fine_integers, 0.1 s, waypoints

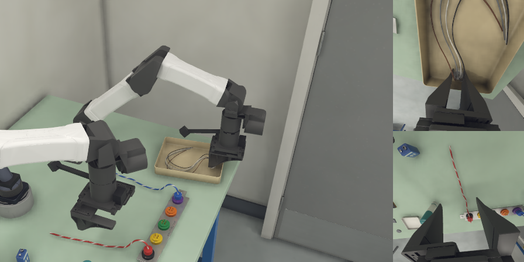R 261 -64 121, -4 1 -100, 4 100 0, 75. L 477 314 24, 0 -1 -100, -6 100 -1, 21. Camera 654 -707 955, -17 77 -62, 96 26 5
26067,-6415,12076,-637,-31050,-76,7500,47688,31435,2434,1015,-31368,84,2098

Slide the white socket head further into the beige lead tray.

26065,-6415,12076,-637,-31050,-77,7500,47753,31482,2221,1185,-31412,84,1118
